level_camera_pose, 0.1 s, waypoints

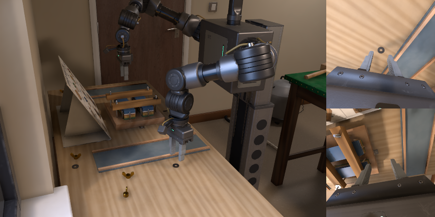R -189 511 1496, 0 100 0, -37 0 93, 56. L 62 610 930, 0 100 0, -59 0 81, 41. Base. Camera 661, 1 42 91, 100 -2 0
R453628624500600500463500593056 L515652483500600500441500581041 B500500500

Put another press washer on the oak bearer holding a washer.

R453628624500600500462500593056 L515657482
